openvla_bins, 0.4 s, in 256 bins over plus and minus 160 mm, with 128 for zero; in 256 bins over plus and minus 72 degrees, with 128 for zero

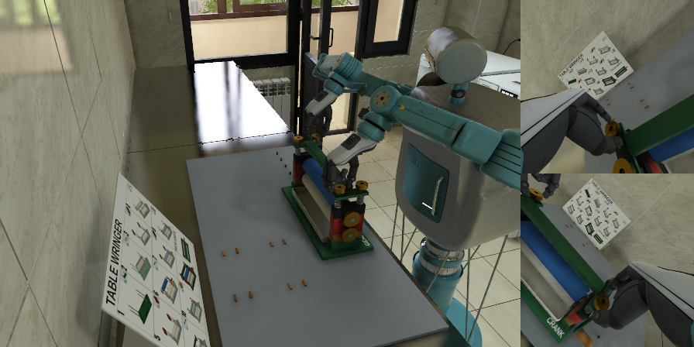R 176 -122 1195, 2 87 50, -92 22 -34, 21, tips 15 22 124, 15 72 126, 6 43 74. L 193 30 930, 2 86 50, 92 -22 34, 21, tips 15 -21 124, 16 -71 125, 7 -43 74. Base. Camera 713, -2 -87 -50

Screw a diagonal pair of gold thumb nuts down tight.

128 128 128 128 128 128 27 128 135 127 128 120 127 128 128 128 128 128 128 128 128 128 0 128 119 127 128 135 127 128 127 127 128 128 128
